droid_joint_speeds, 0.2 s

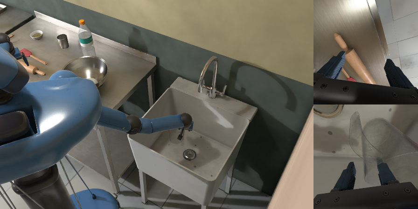R joints 90 37 39 27 -66 -65, 176 -806 106, 42 -20 -89, 54 84 7, 51. L joints -17 66 51 0 -106 19, 739 8 464, 19 -6 -98, -3 100 -6, 94. Torso joints 534. Camera -936 -238 1658, 64 -23 -73, -38 -92 -4

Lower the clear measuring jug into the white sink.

[0.00, 0.02, -0.04, 0.00, 0.02, -0.01, 0.43, 0.00, 0.00, -0.01, 0.00, 0.00, 0.00, 0.00, 0.000]
